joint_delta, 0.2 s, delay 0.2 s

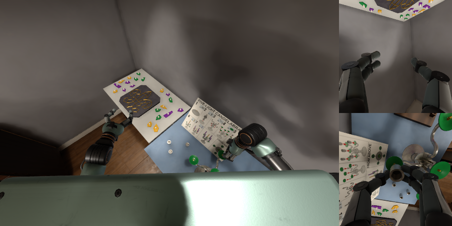R joints -27 42 133 37 -99 -122, 266 -328 1036, -5 -2 -100, -86 50 3, 19, tips 0 -18 144, 12 19 146, -12 18 146. L joints -36 12 136 0 -25 -90, 451 243 1176, 96 -8 -25, 13 98 17, 68, tips 0 43 146, 12 -41 147, -12 -42 147. Torso joints 935. Base. Camera 120 -2 1683, 54 -1 -84, -2 -100 0

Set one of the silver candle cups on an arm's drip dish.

R495432510458490124485t500520491i500483494m500484493 L500499500501500498501t500500500i500500500m500500500 B500500500
